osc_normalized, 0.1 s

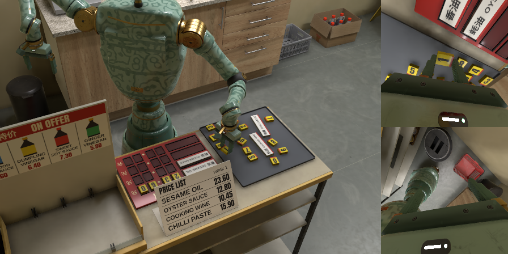R 273 -388 1100, 0 0 -100, 0 -100 0, 110. L 310 461 859, 0 1 -100, -60 -80 -1, 39. Base. Camera 1574 554 2140, -72 -15 -68, -22 97 3

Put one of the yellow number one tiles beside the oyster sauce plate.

[0.000, 0.000, 0.000, 0.000, 0.000, 0.000, -1.00, 0.090, -0.144, 0.001, 0.000, 0.002, -0.042, 0.99, 0.000, 0.000, 0.000]
